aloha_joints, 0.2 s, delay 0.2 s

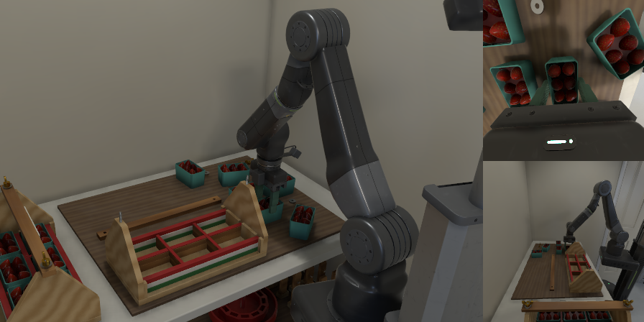R joints -18 41 98 0 40 90, 501 75 63, 0 0 -100, -95 -30 0, 55. Torso joints 455. Base. Camera -676 552 834, 85 -29 -45, -29 -95 5
[-0.315, 0.716, 1.718, -0.001, 0.706, 1.576, 0.50, 0.455, 0.000, 0.000, 0.000]

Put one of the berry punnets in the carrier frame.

[-0.314, 0.676, 1.709, -0.001, 0.756, 1.576, 0.45, 0.455, 0.000, 0.000, 0.000]
